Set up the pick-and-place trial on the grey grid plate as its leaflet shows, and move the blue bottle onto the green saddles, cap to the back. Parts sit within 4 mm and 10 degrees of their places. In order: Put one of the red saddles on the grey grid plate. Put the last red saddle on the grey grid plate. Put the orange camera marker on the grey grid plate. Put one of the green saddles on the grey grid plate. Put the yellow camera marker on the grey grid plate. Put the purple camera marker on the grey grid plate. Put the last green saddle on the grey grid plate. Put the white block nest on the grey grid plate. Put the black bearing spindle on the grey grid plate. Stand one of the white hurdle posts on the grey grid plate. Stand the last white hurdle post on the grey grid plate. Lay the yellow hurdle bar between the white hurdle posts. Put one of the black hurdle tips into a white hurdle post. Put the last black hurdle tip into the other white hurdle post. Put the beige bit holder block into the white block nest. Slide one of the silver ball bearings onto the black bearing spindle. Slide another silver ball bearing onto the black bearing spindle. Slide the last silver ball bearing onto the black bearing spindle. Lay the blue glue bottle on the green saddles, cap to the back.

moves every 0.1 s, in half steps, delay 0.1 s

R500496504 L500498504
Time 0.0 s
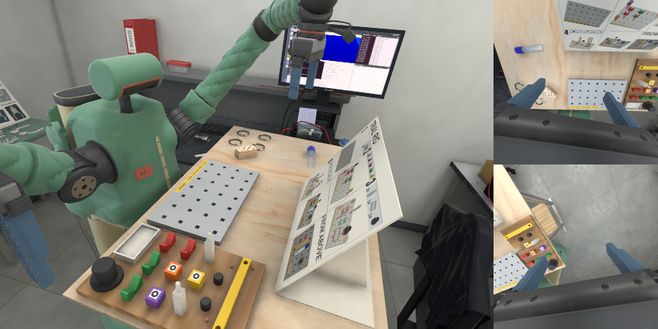C531 R457549268500600500449500414110e346532316 L541548420500600500449500414110e522517544

B496502504
B486507514
B473514526
B462519536
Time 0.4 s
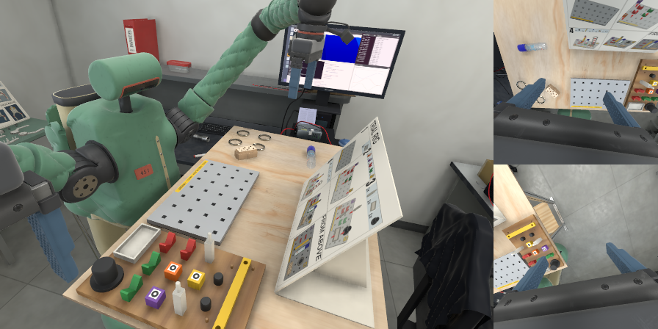C531 R463551275500600501453501412110e349532321 L541548430500600501453501412110e516517556

B453522545
B447523551
B448524550
B454523544
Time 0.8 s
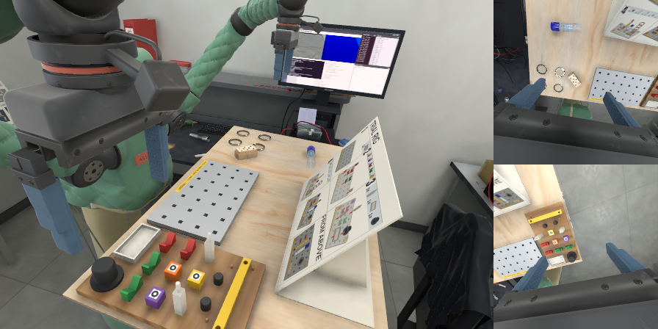C531 R474548306500600500464500407110e355532331 L532547470500600499464499407110e496517584

B463519536
B474513525
B488507512
hold
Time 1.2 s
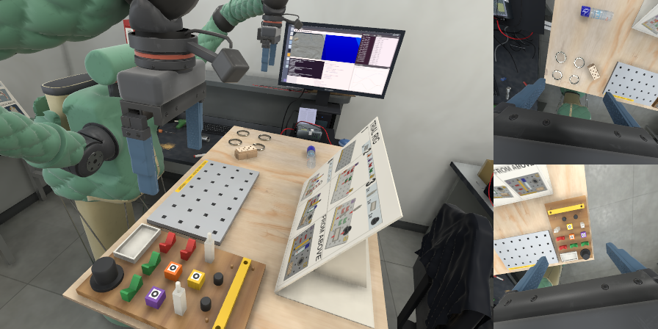C531 R482549325500600500473500404110e363532343 L524548494500600500473500404110e476517606

hold
hold
hold
hold
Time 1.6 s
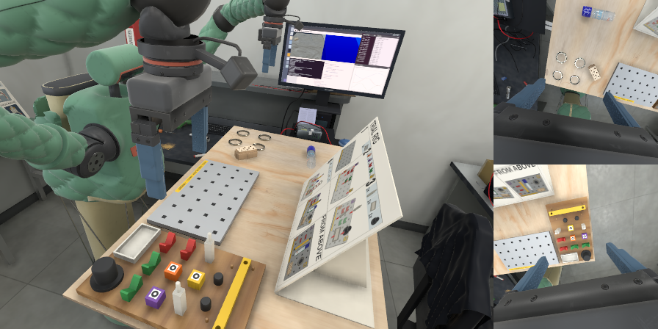C531 R483550325500600501473500404110e363532343 L525548493500600500473500404110e474517608

hold
hold
hold
hold
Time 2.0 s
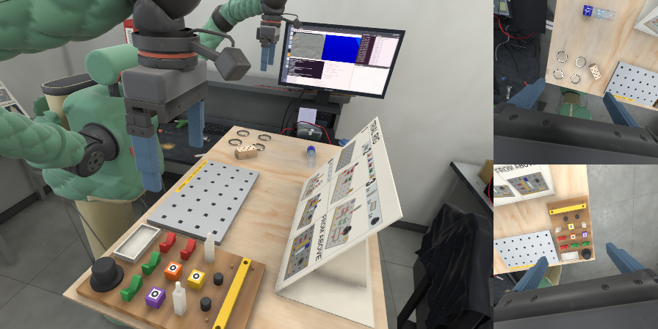C531 R482549326500600500473500404110e362532344 L524548494500600500473500404110e474517609

R497500505500500500460
R494504513500496500460
R493516522500488500460
R493528526500480500460
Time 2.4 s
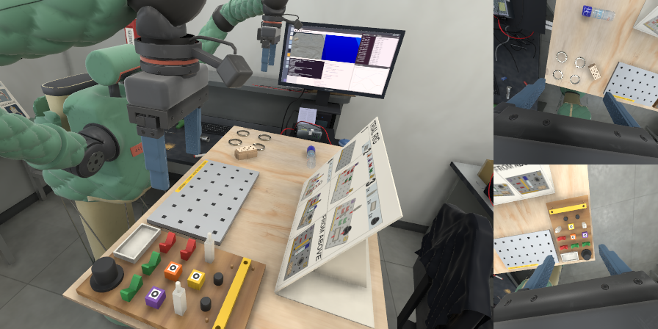C531 R482551326500600500475500403074e362532343 L524548494500600500473500404110e474517609

R495534527500472500460
R496532526500466500477
R497530524500464500500
R494530525500462500500
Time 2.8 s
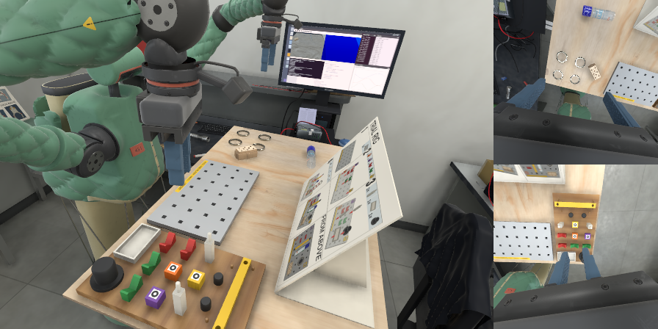C531 R481559332500600500501500400026e359538339 L524548494500600500473500404110e474517608

R493528526500462500500
R493528526501462498500
R494526525501464498500
R495528523500464500500
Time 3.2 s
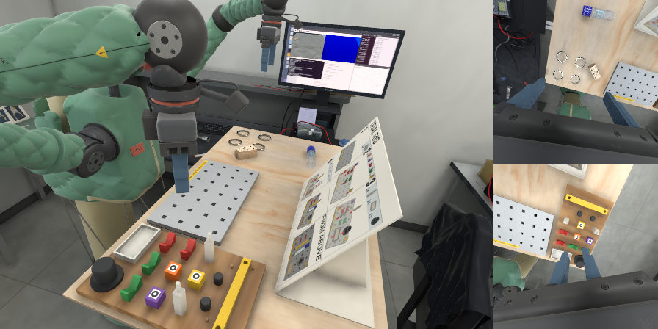C531 R480565336500600500526500403026e358542336 L524548494500600500473500404110e474517609

R497528524500462500500
R496528526500462500500
R494528525500464500500
R494528525500464500500
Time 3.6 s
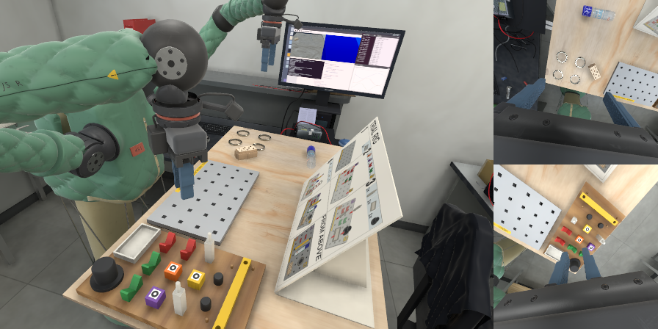C531 R480572341500600500552500414026e357547333 L524548494500600500473500404110e474517609

R495528523500462500500
R494530520500462500500
R495530518500464500500
R495532518500464500500
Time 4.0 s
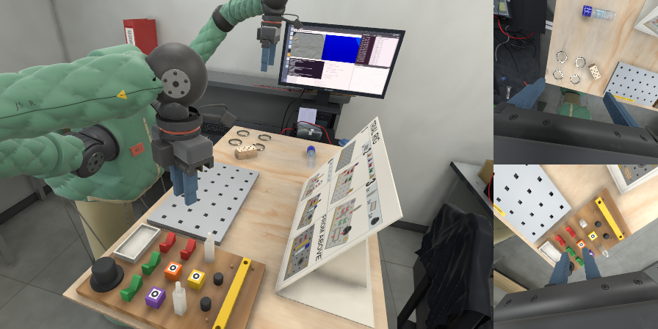C531 R479580345500600500576500435026e356554329 L524548494500600500473500404110e474517609

R496534514500462500500
R497536512500462500500
R497544512500466500500
R495554511500470500500
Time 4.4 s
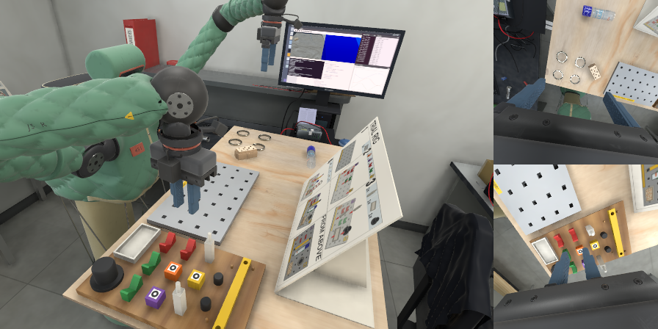C531 R478590348500600500591500458026e356559326 L524548494500600500473500404110e474517609

R497572508500480500500
R498588506500490500500e508544479
R498580503500496500500
R498568503
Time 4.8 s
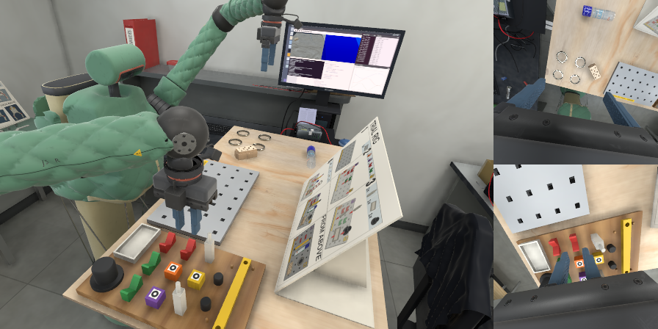C531 R478605349500600500595500467026e356566323 L524548494500600500473500404110e474517609

R498540503
R498518503
hold
hold
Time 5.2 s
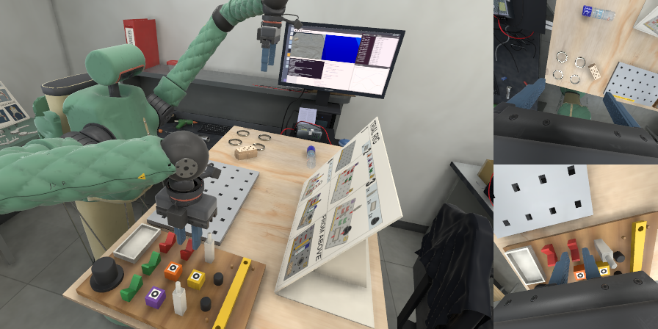C531 R478614349500600500595500468026e356571321 L524548494500600500473500404110e474517609

hold
hold
hold
hold
R497494505
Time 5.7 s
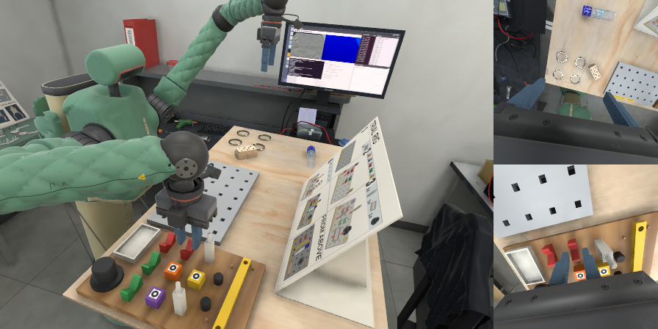C531 R478614348500600500595500468026e356571321 L524548494500600500473500404110e474517609

R496492507
hold
hold
hold
R496502502
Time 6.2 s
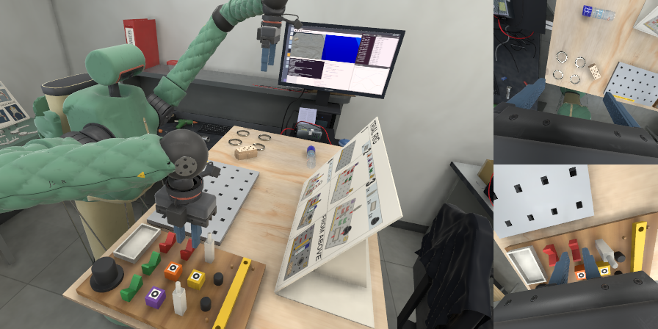C531 R478613349500600500595500468026e355571321 L524548494500600500473500404110e474517609

R493508503
R493520503
R495526504501500498500
R496524502
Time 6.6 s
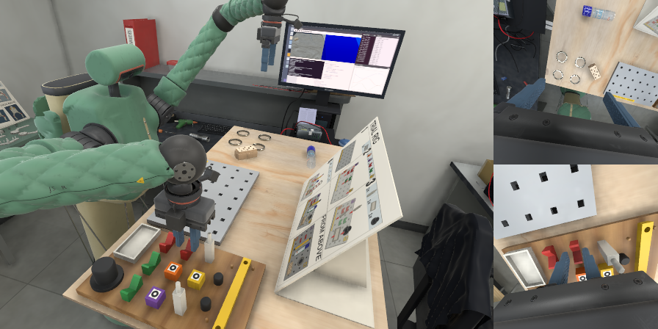C531 R477617349500600500595500468026e355572320 L524548494500600500473500404110e474517609

R498514503
hold
R498498503
R498496503500500500481
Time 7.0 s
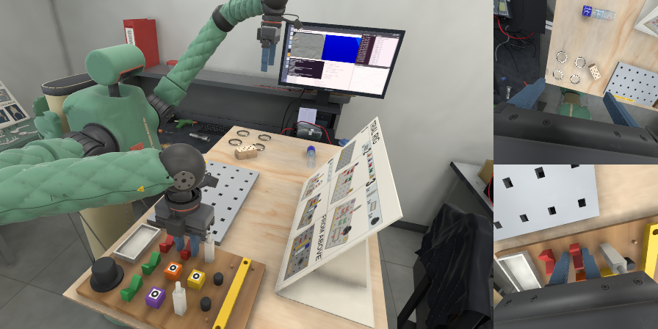C531 R477620349500600500595500468026e354574320 L524548494500600500473500404110e474517609

hold
hold
R497496501
hold
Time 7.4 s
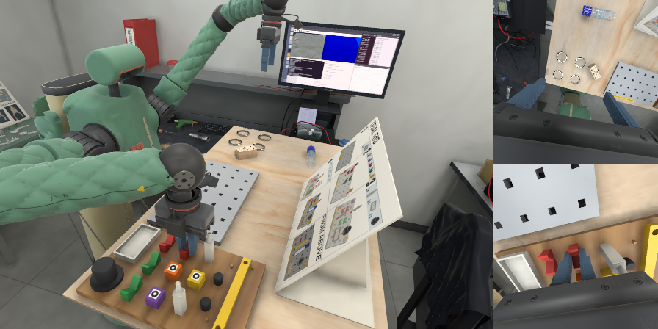C531 R477620349500600501595500468015e354574320 L524548494500600500473500404110e474517609

R498492503
R498484503
R498462506
R500446514
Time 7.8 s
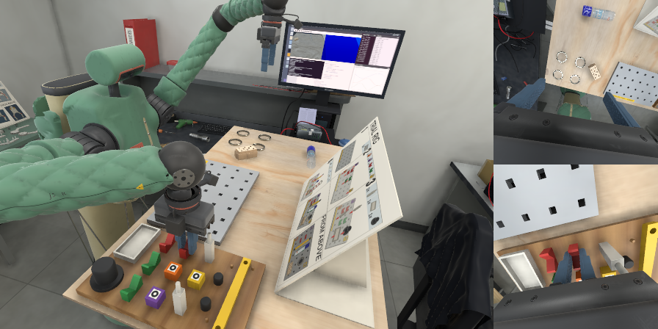C531 R477618349500600501595500468015e354574320 L524548494500600500473500404110e474517609

R511452550
R521468587e547440523
R528484610e559436526
R529494611500500500500e563440528
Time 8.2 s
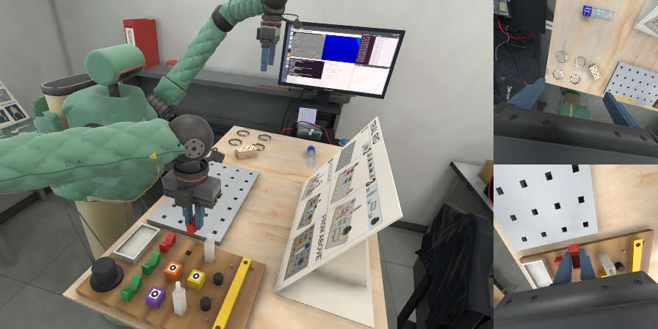C531 R480610361500600500595500468015e359564323 L524548494500600500473500404110e474517609

R528498612
R525502610
R527500611
R527500611
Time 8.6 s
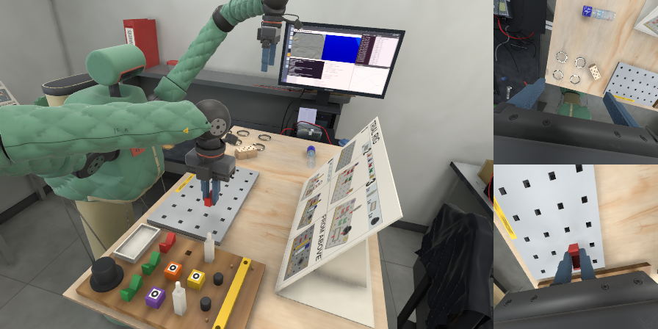C531 R487610385500600500595500468015e371551331 L524548494500600500473500404110e474517608

R527500614
R528500612e583452548
R529502611e584458551
R525506606e584466551
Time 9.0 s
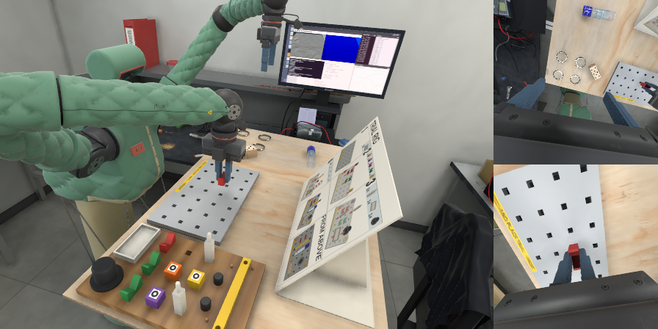C531 R493611409500600500595500468015e386538341 L524548494500600500473500404110e474517608

R522508589e582494528
R517512567e571512512
R508516536e548514507
R500516512
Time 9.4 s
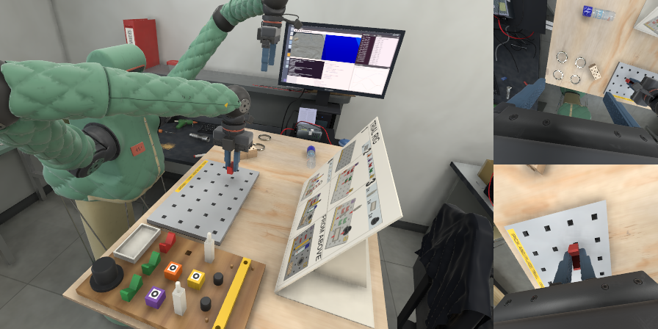C531 R498614426500600500595500468015e400534348 L524548494500600500473500404110e474516608

R496508502
R497504501
hold
hold
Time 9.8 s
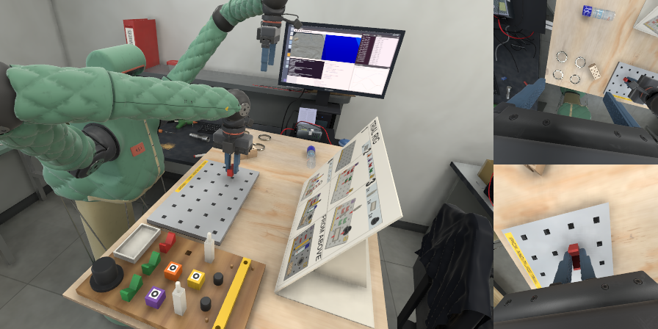C531 R498616427500600500595500468015e402535348 L524548494500600500473500404110e474517608

hold
hold
hold
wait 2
R498498503
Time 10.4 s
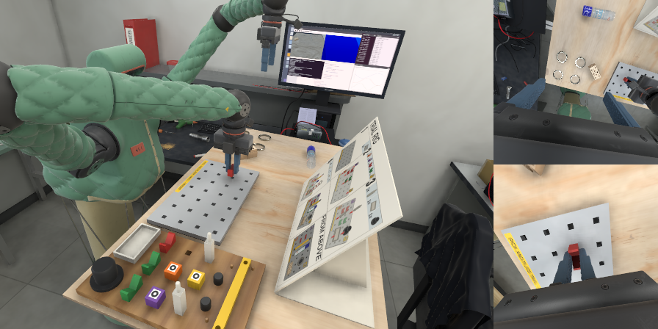C531 R498616427500600500595500468015e402535348 L524548494500600500473500404110e474517608

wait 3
R499500502
R502504501
R502508501
R499514502
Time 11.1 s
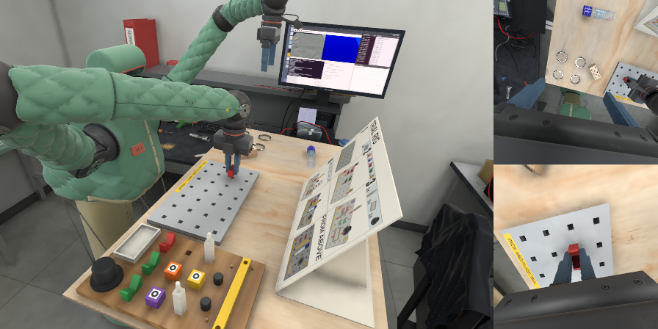C531 R498617427500600500595500468015e403535348 L524548494500600500473500404110e474517608

R498516503
R499516502
R499508502
hold
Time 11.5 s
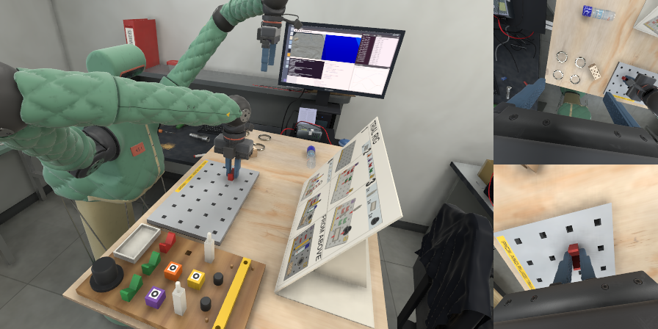C531 R499620427500600500595500468015e404536348 L524548494500600500473500404110e474517608

hold
hold
R499498502
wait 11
R499498502500500500511
hold
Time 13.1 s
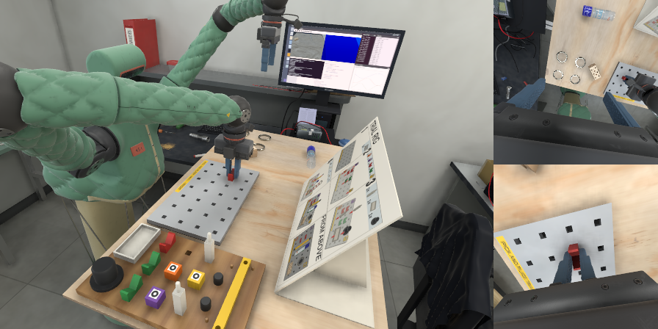C531 R499620427500600500595500468015e404536348 L524548494500600500473500404110e474517608

hold
hold
R496496502
R496494502
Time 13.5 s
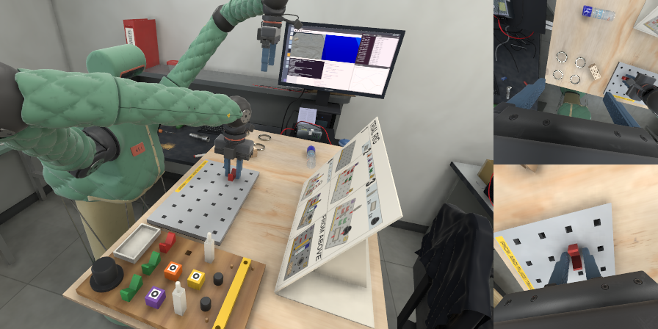C531 R499620427500600500595500468026e404536348 L524548494500600500473500404110e474517608

R496488502
R496468500
R492448490
R477452457
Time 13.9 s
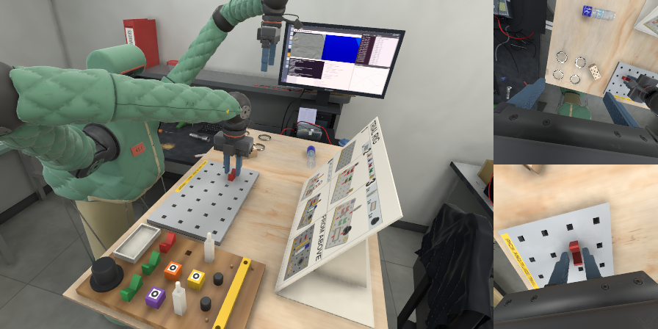C531 R498616426500600500595500468026e403535348 L524548494500600500473500404110e474517608

R462472422
R454486400
R451492394e429556444
R452494396497500501500e432560447
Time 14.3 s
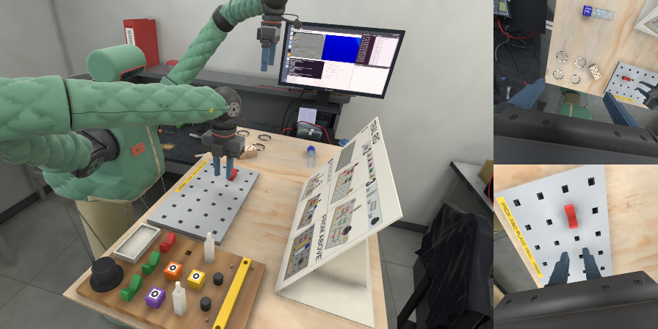C531 R490611409500600501595500468026e388541340 L524548494500600500473500404110e474517608

R451494398e431564452
R451492401
R451492401
R451492401
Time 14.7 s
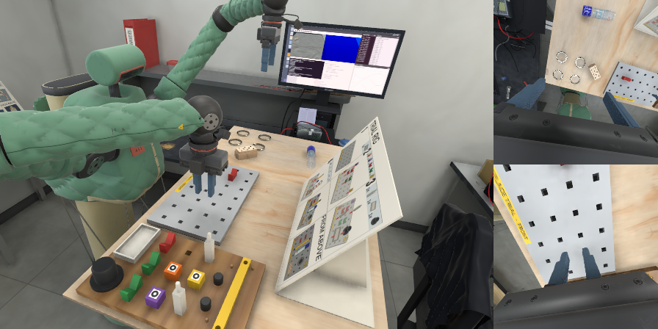C531 R480610386500600500595500468026e370555328 L524548494500600500473500404110e474517608

R453494399
R453496399e448578470
R455498403e453580473
R462506422
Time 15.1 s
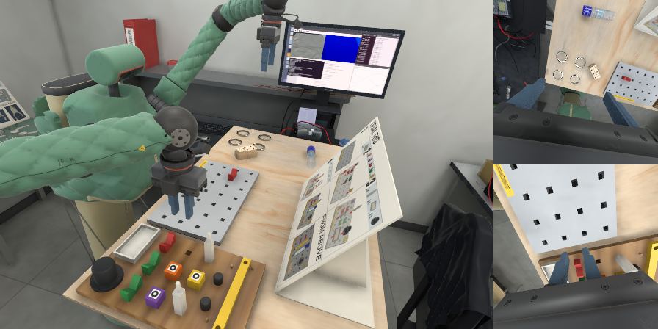C531 R470609364500600500595500468026e355572321 L524548494500600500473500404110e474517608

R471516444
R484516469
R494510491
R497504501
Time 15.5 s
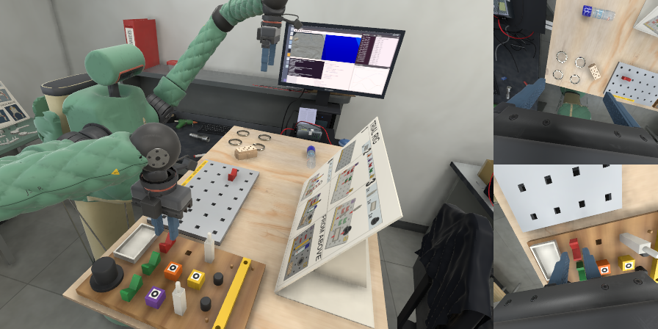C531 R465613353500600500595500468026e347585317 L524548494500600500473500404110e474517609

R498500503
hold
hold
R498502503
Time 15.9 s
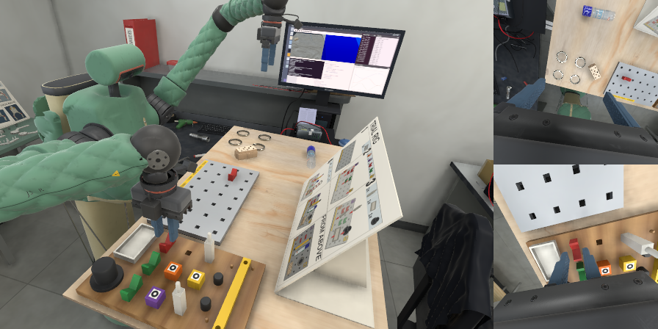C531 R465613353500600500595500468026e347586317 L524548494500600500473500404110e474517609

R498508503
R498520503
R498530503
R497526501
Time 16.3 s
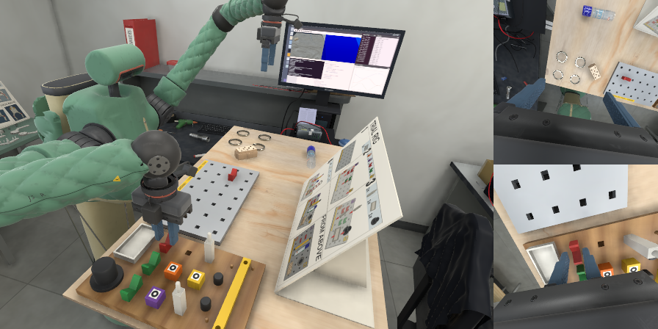C531 R465617353500600500595500468026e347587317 L524548494500600500473500404110e474517609

R497514501
hold
hold
R498496503500500500481
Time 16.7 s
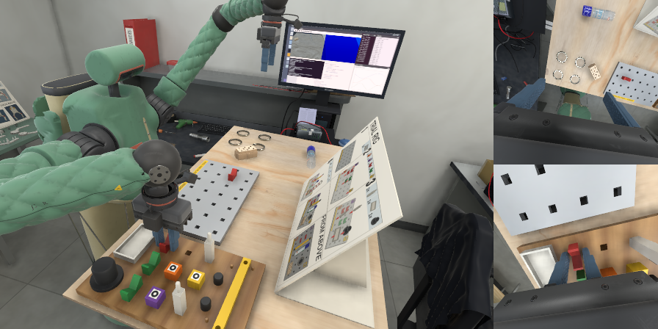C531 R465621353500600500595500468026e347589316 L524548494500600500473500404110e474517609

hold
hold
hold
hold
R498492503
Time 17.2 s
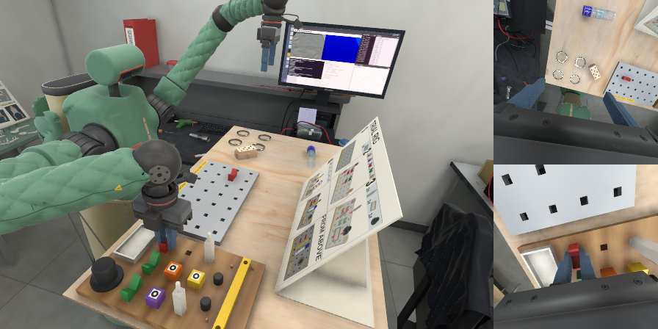C531 R465621353500600500595500468015e347589316 L524548494500600500473500404110e474517609

R498482503
R500462504
R503446514
R511452550e530444512
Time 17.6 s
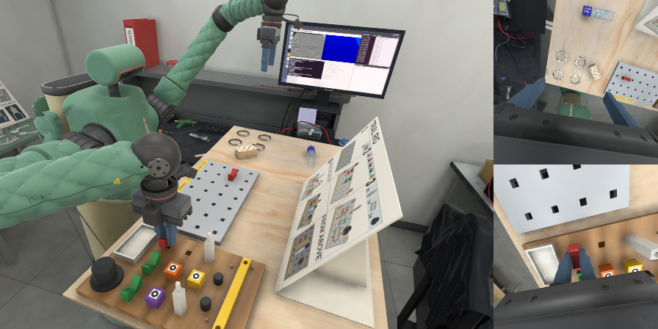C531 R465616353500600500595500468015e347587317 L524548494500600500473500404110e474517609

R522470589e544428516
R527486607e555420521
R529494611e559420526
R529500611e565424529
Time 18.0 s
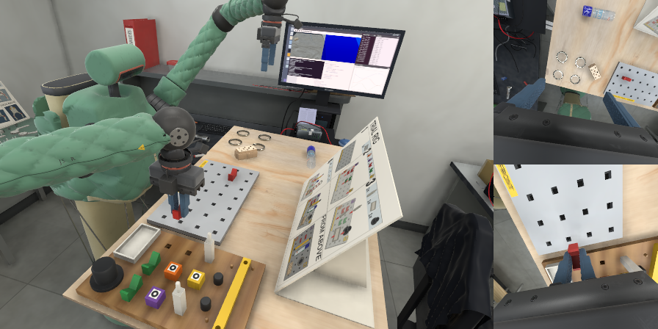C531 R470610372500600499595500468015e355572320 L524548494500600500473500404110e474517609

R528500610
R528500610
R528498612
R529500615e584434543
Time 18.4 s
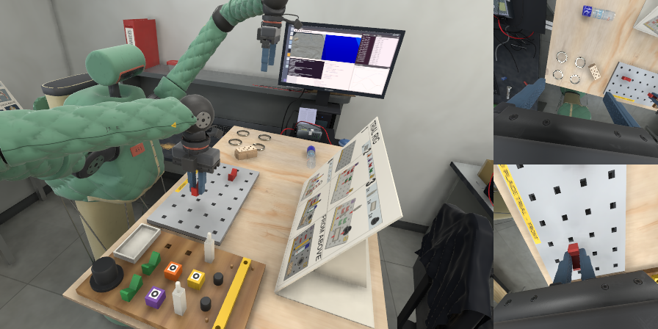C531 R477611395500600499595500468015e368555328 L524548494500600500473500404110e474517608

R530502614
R530504609
R526504604
R521508587
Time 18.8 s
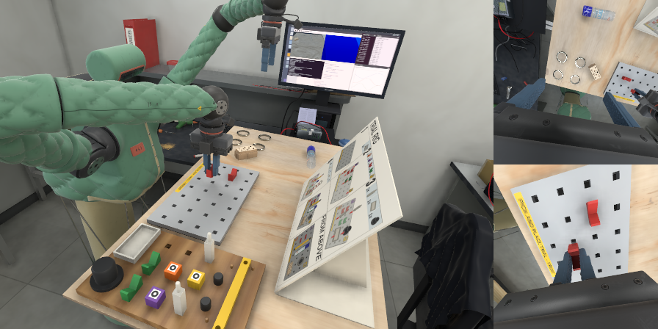C531 R484612421499600499595500468015e388537342 L524548494500600500473500404110e474517608

R516512569
R509514539503500499500
R502514515
R499512502
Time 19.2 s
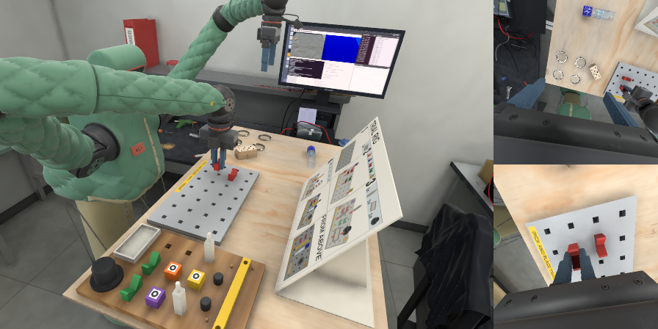C531 R487615431500600500595500468015e395533347 L524548494500600500473500404110e474517608

hold
R497500501
hold
hold
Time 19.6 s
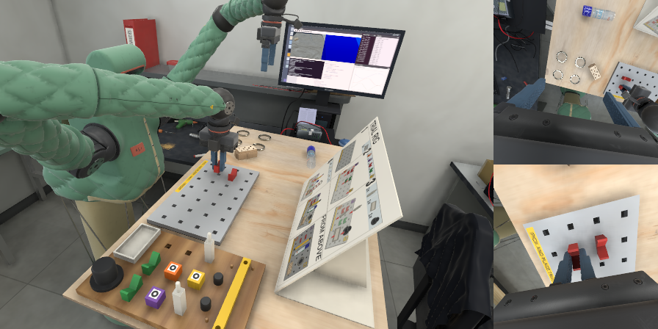C531 R487617430500600500595500468015e396534347 L524548494500600500473500404110e474517608

R499498502
hold
hold
R497498501
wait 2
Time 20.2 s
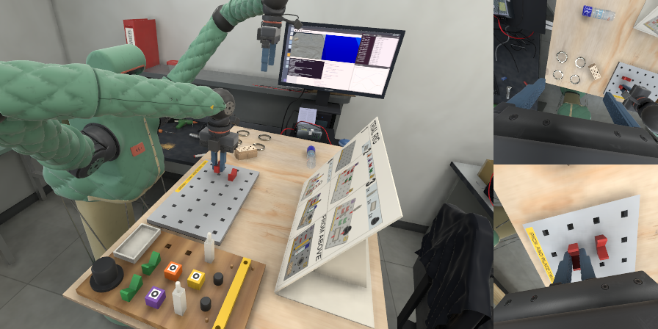C531 R487617430500600500595500468015e396534347 L524548494500600500473500404110e474517608

R499498502
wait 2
R499500502
R500502500
R500508500498500499500
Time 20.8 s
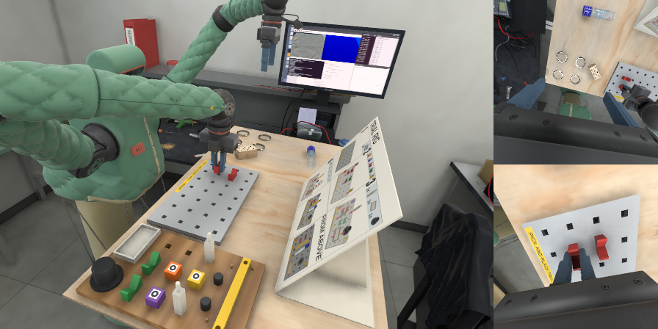C531 R487618430500600500595500468015e396534347 L524548494500600500473500404110e474517608

R499512502
R498514503
R498514503
hold
